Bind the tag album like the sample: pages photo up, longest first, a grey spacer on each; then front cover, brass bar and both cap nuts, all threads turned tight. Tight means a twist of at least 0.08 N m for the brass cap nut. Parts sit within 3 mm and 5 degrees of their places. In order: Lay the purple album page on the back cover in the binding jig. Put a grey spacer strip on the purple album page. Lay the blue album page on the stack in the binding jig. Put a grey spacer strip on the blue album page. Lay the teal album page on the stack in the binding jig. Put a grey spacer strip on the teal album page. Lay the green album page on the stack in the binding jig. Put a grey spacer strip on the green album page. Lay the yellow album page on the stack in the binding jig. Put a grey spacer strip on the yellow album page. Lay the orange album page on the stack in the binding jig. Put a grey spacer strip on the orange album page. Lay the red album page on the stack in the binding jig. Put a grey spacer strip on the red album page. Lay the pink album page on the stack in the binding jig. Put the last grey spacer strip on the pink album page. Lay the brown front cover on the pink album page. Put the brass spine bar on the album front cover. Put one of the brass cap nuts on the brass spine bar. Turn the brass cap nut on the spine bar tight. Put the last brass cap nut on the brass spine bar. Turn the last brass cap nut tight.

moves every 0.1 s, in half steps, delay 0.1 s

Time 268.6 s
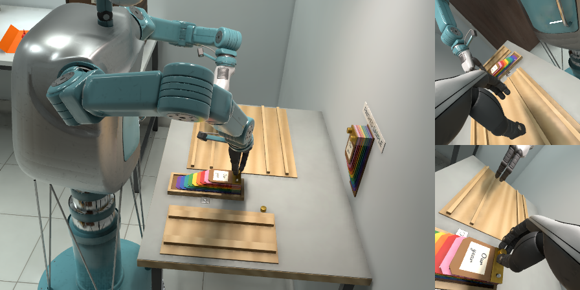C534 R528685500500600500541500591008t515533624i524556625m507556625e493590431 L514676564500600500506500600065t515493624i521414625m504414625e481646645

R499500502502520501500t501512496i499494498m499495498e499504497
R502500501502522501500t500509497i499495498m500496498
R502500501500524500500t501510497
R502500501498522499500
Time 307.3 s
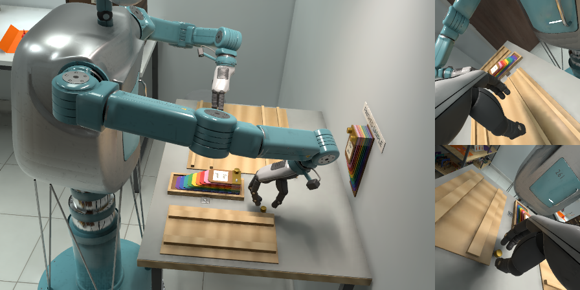C534 R547693476500600500405500532027t514526624i524568625m506568625e507628455 L514676564500600500506500600065t515493624i521413625m504413625e480647645

R493510505
R494518503
R495522501
R497518501
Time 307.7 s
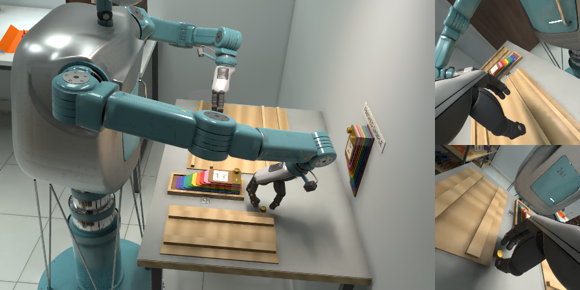C534 R546696476500600500405500532027t514526624i524568625m506568625e506629454 L514676563500600500506500600065t515493624i521413625m504413625e481647644

R500512500t501502501i500497500m500497500
Rt501504501i500495500m500495500
Ri500495500m500495500
Rt500506500i500494500m500495500
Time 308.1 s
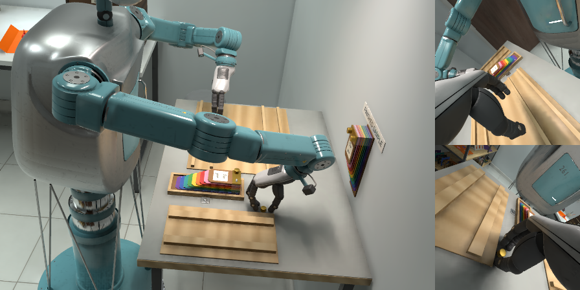C534 R546698476500600500405500532022t515527625i524564626m506565625e506631454 L514676564500600500506500600065t515493624i521413625m504413625e481647644

Rt500507500i500495500m500495500
Ri500494500m500495500
Rt500506500i500494500m500495500
Rt500502499i500499500m500495500
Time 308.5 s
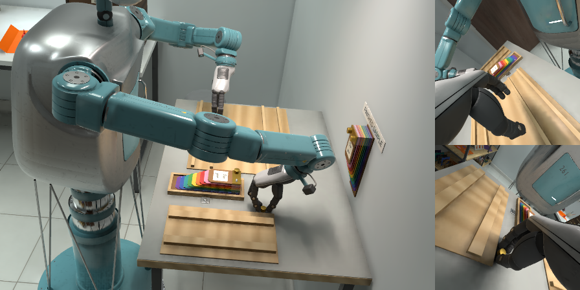C534 R546698476500600500405500532011t515532625i524559626m506559625e506631454 L514676563500600500506500600065t515493624i521413625m504413625e481647644

Rm500495500
Rt500507498i499496499m500499499
Rt501511497i499493498m500499498
Rt501515496i499492497m500497497
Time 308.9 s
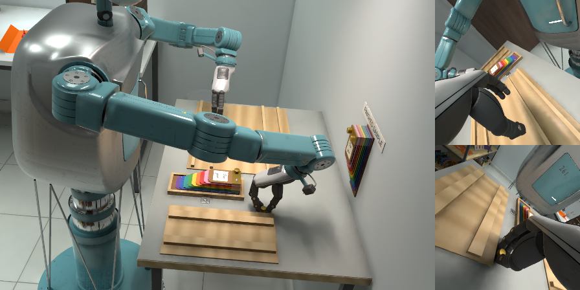C534 R546698476500600500405500532009t515533625i524558626m506556626e506631454 L514676563500600500506500600065t515493624i521413625m504413625e481647644

Ri499492497
R500494500m500495498
R500482500500496500500
R500464500500480500500
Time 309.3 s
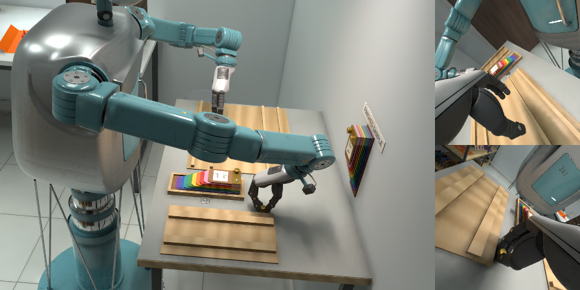C534 R545697476500600500405500532007t514535625i525557626m507557625e506631454 L514676563500600500506500600065t515493624i521413625m504413625e481647644

R500450500500460500500e506464513
R495438504500448500500e507454511
R488434509499446502500e502452504
R471452522499446502500e498456492
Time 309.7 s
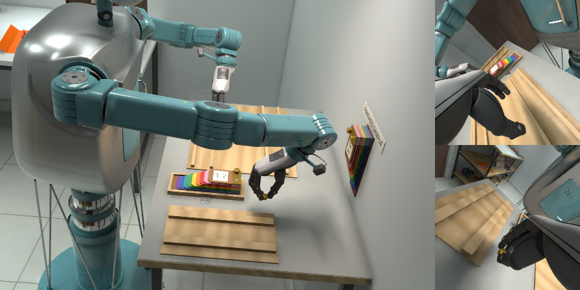C534 R545685477500600500400500502007t514535625i525557626m507557625e507623455 L514676564500600500506500600065t515493624i521413625m504413625e481647644

R451476536500446500500
R440492544502446501500
R440496544500446500500t503513497
R449502540499446502500
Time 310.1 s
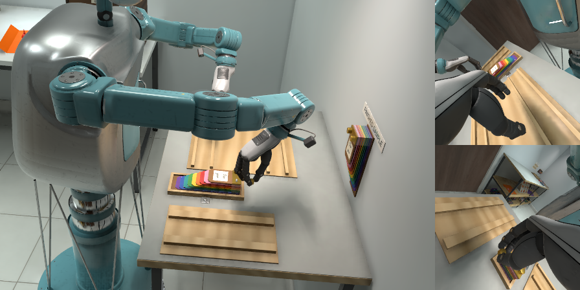C534 R534680485500600500407500462007t514535625i525557626m507557625e507616452 L514676563500600500506500600065t515493624i521413625m504413625e481647644

R461506531499450502500e501488514
R477510516502464501500e504492514
R490512506502478501500
hold
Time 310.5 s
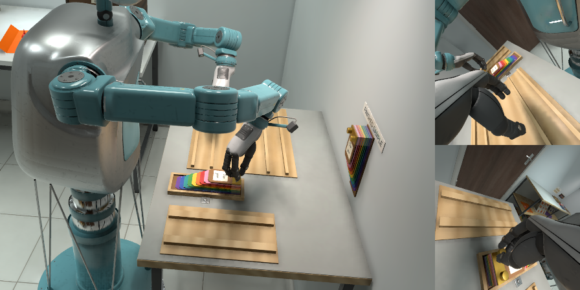C534 R527682490500600500424500435007t515535625i525557626m507557625e507613454 L514676564500600500506500600065t515493624i521413625m504413625e481647644

R499504502
R499500502500500500500
R500500500
hold
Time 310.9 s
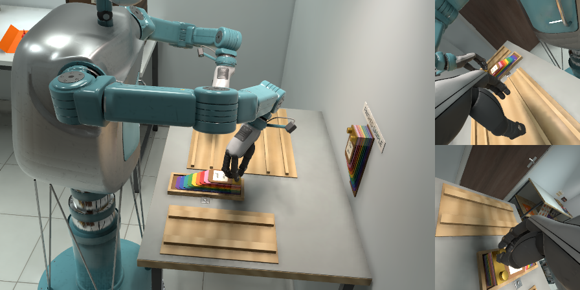C534 R527683490500600500426500433007t515535625i525557626m507557625e507614455 L514676563500600500506500600065t515493624i521413625m504413625e481647644

R502504501
R502506501
R500506500
R500506500
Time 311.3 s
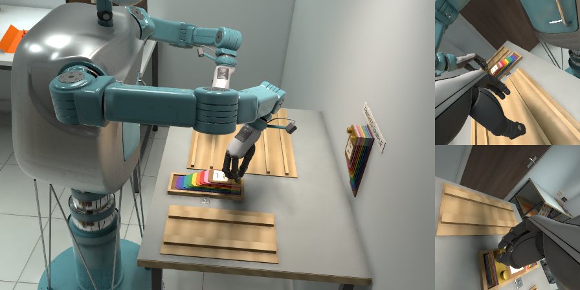C534 R527683490500600500426500433007t515535625i525557626m507557625e507614455 L514676563500600500506500600065t515493624i521413625m504413625e481647644

R502504501
hold
R502500497
R500500496
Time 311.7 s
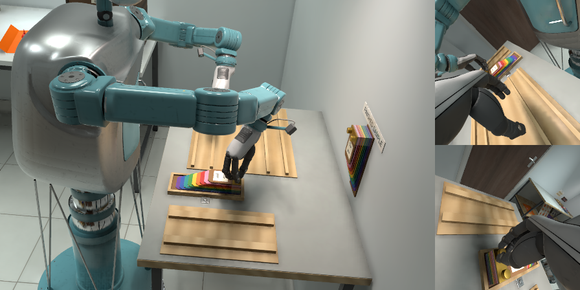C534 R527684491500600500426500433007t515535625i525557626m507557625e507615455 L514676564500600500506500600065t515493624i521413625m504413625e481647644

R499500497
R497500498
R496500500
R496500502
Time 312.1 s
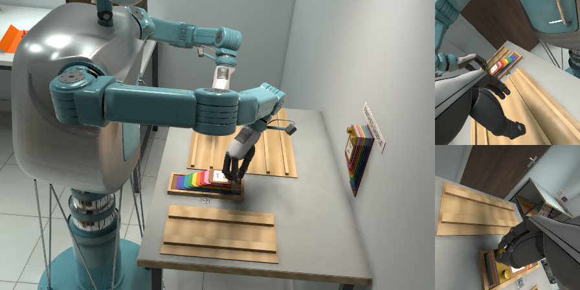C534 R527684490500600500426500433007t515535625i525556626m507557625e507615455 L514676564500600500506500600065t515493624i521413625m504413625e481647644

R498500503
R500500504
R501500503
R502500501
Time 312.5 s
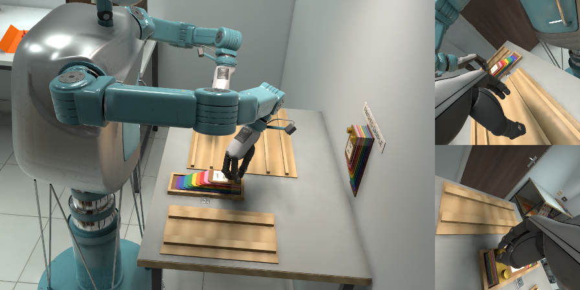C534 R527684491500600500426500433007t516535625i525557626m507557625e507615455 L514676563500600500506500600065t515493624i521413625m504413625e481647644

R503500499
R501502498
hold
R499504497
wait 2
R498502499500512500500t502515495i497492498m499494498
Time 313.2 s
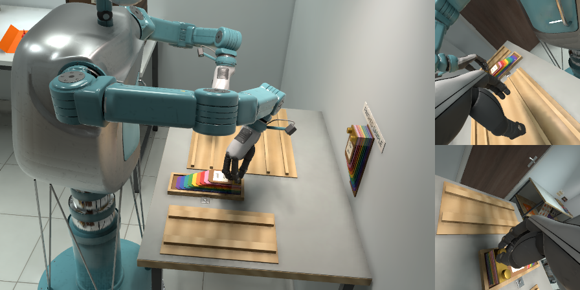C534 R527684491500600500426500433007t516535625i525556626m507557625e507615455 L514676564500600500506500600065t515493624i521413625m504413625e481647644

R498502499500532500500t503518494i497491497m499493497 L500500500
R498502499500566500500t503518493e498510483
R498502499500594500500i498490496
R498502499500608500500e487512446
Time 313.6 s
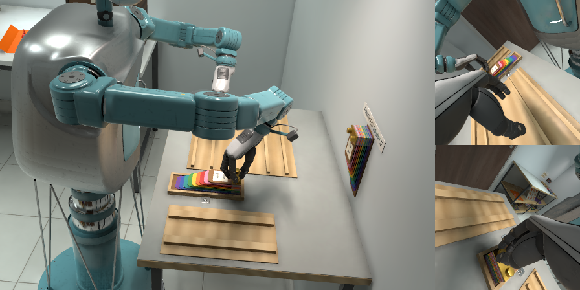C534 R527684490501600500407500462006t516535625i524556626m506556625e507616453 L514676564500600500506500600065t515493624i521413625m504413625e481647644

R498502499502612501500
R499502502502612501500e474504422
R499502502500612500500
R499502502500612500500e458494413
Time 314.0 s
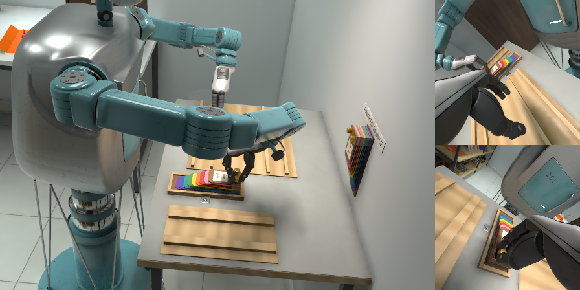C534 R527685490501600499409501542006t516535625i525556626m506556625e503618440 L514676563500600500506500600065t515493624i521413625m504413625e481647645

R500502500502612501500
R500502500503612499500e445484417
R500502500501610498500
R502502501500600500500e455462450
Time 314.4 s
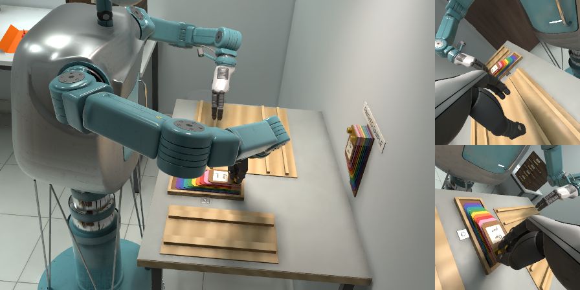C534 R527685490501600499470501595006t516535625i525556626m506556625e493616422 L514676563500600500506500600065t515493624i521413625m504413625e480647645

R502502501502588501500
R502502501503576499500e482438494
R502500501503560499500
R502500501500546500500t501518494e500436521
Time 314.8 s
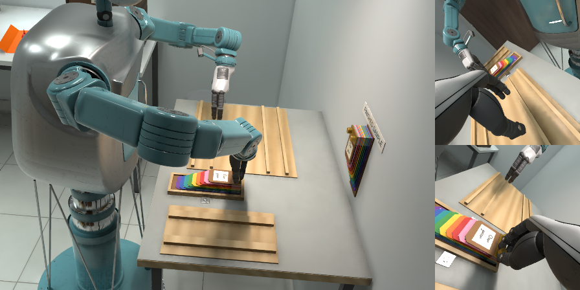C534 R527685490500600500531500595006t516535625i525556626m506556625e486606415 L514676563500600500506500600065t515493624i521413625m504413625e481647645

R500502500500542500500e502458520
R499502502500540500500e499494502
R499502502499540502500
R499504502499558502500e491578467
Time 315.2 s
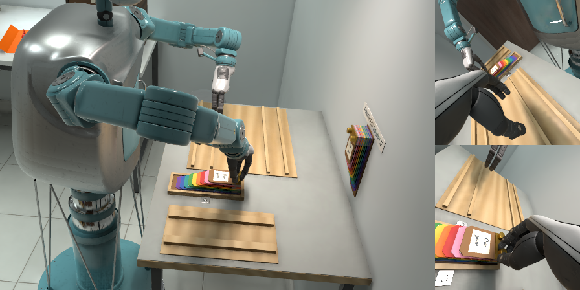C534 R527685491500600499558500582006t514535625i525555625m506557625e485597417 L514676564500600500506500600065t515493624i521413625m504413625e481647645

R500504500500582500500e497600470
R504500498501600498500t505518494m500492496
R504496498499610497500
R503498499499612497500e558528567
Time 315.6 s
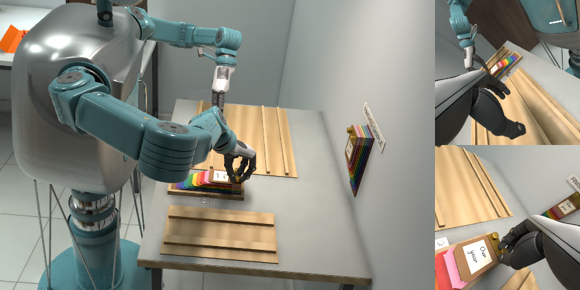C534 R527685491499600500594501533005t514536624i524555625m506557625e486612414 L514676563501600500506500600065t515493624i521413625m504413625e481647645

R503498499501612498500e563514583
R504498498500612500500e560504591
R502498497498612499500
R501498498498612499500e542494594
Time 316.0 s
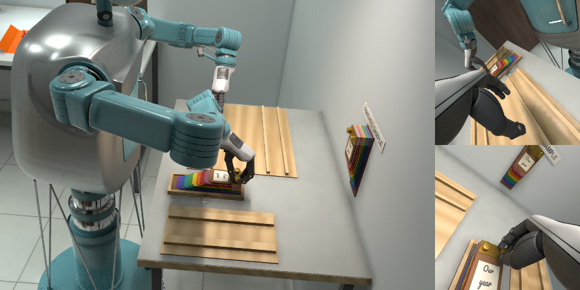C534 R527685491500600501588500453005t515535625i524555625m506557625e498616430 L514676564500600500506500600065t515493624i521413625m504413625e481647644

R499498497499612502500e533458598
Rt502509497i499496498m500496498e516446563
R501498498498478499500t501500500i500499500m500499500
R501498498500414500500t500499500i500501500m500501500e481466454
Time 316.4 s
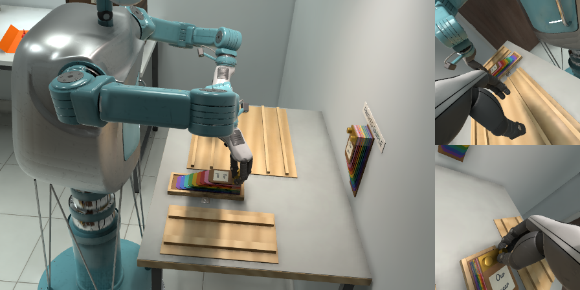C534 R528685491500600500550500413006t515535625i525555625m506557625e505611447 L514676564500600500506500600065t515493624i521413625m504413625e481647644

R501498498500394500500t500499500i500502500m500502500
R500500500500390500500t499499500i500502500m500503500e461474424
R500500500500388500500t499499499i500503500m500503500
R499500502502388501500t500496499i499508500m500506500e443484411
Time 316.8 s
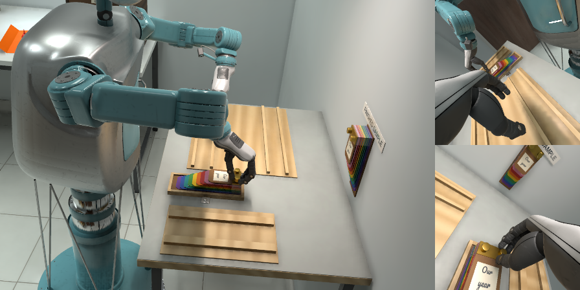C534 R528685490500600499596500471012t515531625i525557625m506559625e500605435 L514676564500600500506500600065t515493624i521413625m504413625e480647644

R497500501502390501500t500496499e439500411
R497500501502390501500t500497500
R497500501502392501500t500499500
R499496502503408499500t500501500
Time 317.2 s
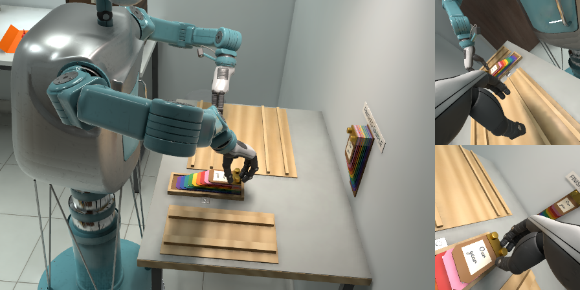C534 R527685490499600499587502549022t515527624i524565625m506565625e488603418 L514676563500600500506500600065t515493624i521413625m504413625e480647644

R501496503503438499500
R502498501501462498500
R500500500500472500500e509460533
R501500498500474500500e506476522
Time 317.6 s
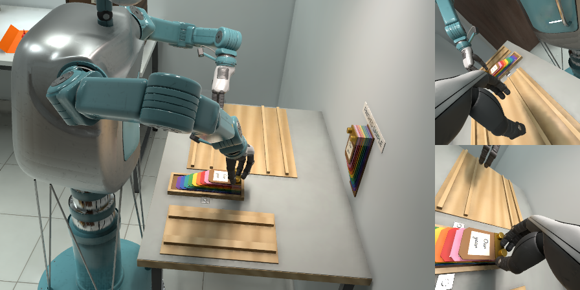C534 R527685491500600499559501581021t515528624i524565625m506565625e486593420 L514676564500600500506500600065t515493624i521413625m504413625e480647645

R502500501500474500500
R501500503500474500500 L500500500
R499500502500474500500
R498502499500466500500e493580457 Le500498500
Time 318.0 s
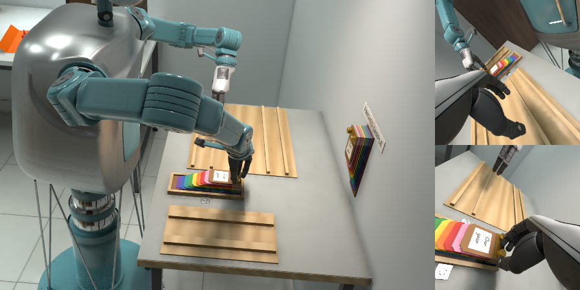C534 R528685491500600499542501591021t515529624i524565625m506565625e487593421 L514676564500600500506500600065t515493624i521413625m504413625e481647645

R500500500500444500500e496602463
R498500499500426500500e508602486
R498500499500412500500
R500500500500400500500
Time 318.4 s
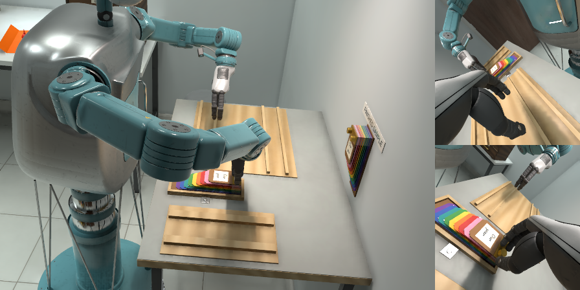C534 R527685490500600499500501600021t515529624i524565625m506565625e487612414 L514676563501600500506500600065t515493624i521413625m504413625e481647645

R499500502500394500500
R499502502500392500500m501502501e554516578
R499502502500390500500
R498500499498390499500e549500591
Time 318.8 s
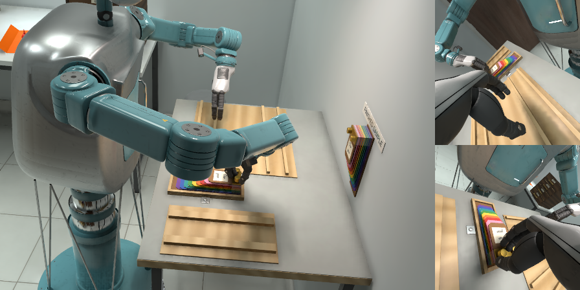C534 R527685491500600501430500571021t515529624i524565625m506565625e496620426 L514676564500600500506500600065t515493624i521413625m504413625e480647645

R498500499498390499500e539488588
R501500498497390498500
R503500499497390498500e523484576
R503500499497392498500m500499500
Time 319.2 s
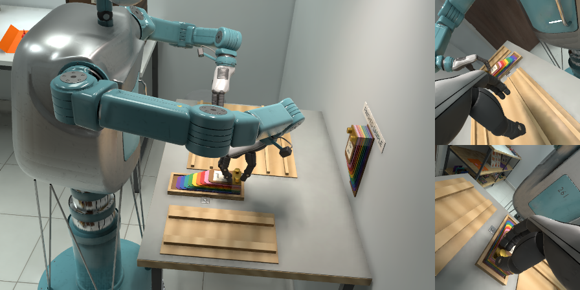C534 R527685491499600501400499498022t515528624i524565625m507565626e505620444 L514676564500600500506500600065t515493624i521413625m504413625e481647645

R504498498498392496500t500505500i500495500m500494500
R501500498499392497500e505478531
R501500498500420500500t500505500i500495500m500494500
R501498498498462499500t500499500i500495500m500494500
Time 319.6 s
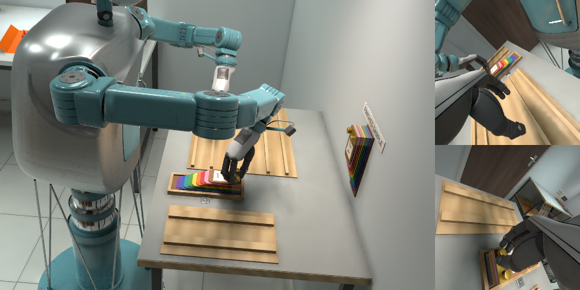C534 R527685490500600500431500428014t515532625i524561625m507560626e507617454 L514676564500600500506500600065t515493624i521413625m504413625e481647645

R500500500t500499500i500495500m500494500
R500500500500500500500i500495500m500494500
Ri500494500m499499499
Rt500506499i499498499m499497498
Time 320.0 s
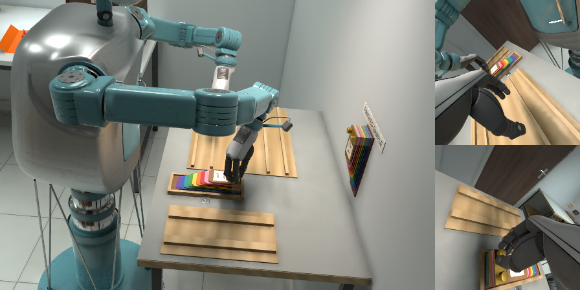C534 R527685490500600500437500422011t515530625i524556626m507555627e507615455 L514676563500600500506500600065t515493624i521413625m504413625e480647645

R502502501500528500500t501512497i498496498m499494497
R499502502500572500500t501516495i498495497m500492496e498514487
R499500502500600500500t501512497m500494498
R500500500500608500500t501511497e493514461
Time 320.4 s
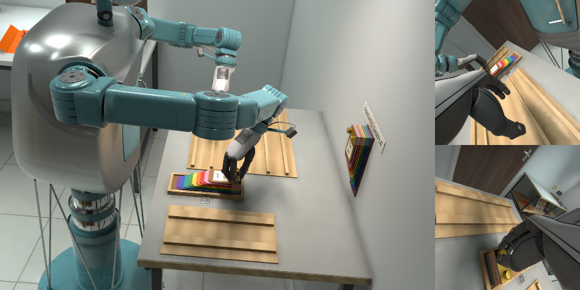C534 R527685490500600500415500448007t515533624i524556625m507554625e507617454 L514676564500600500506500600065t515493624i521413625m504413625e480647645

R500500500500608500500t501510497
R500500500500608500500t502512497m499493497e481506433
R500500500500608500500t502511497m499494497
R500498500500608500500e465498417
